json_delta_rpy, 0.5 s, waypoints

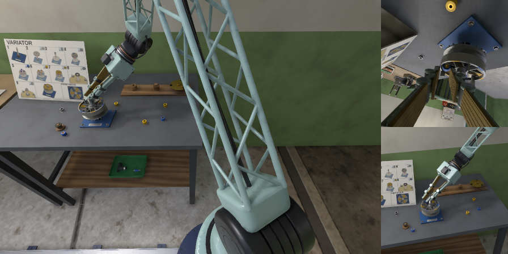R 842 156 117, 16 78 -60, -99 9 -14, 25. Base. Camera 44 163 607, 55 -40 -74, -59 -81 0

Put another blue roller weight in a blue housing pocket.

{"arm": {"position": {"x": -8.6, "y": 9.6, "z": 64.2}, "rotation": {"roll": -7.4, "pitch": -1.9, "yaw": 3.8}}, "base": {"forward": -0.1, "left": -0.2, "turn_left": 0.0}}
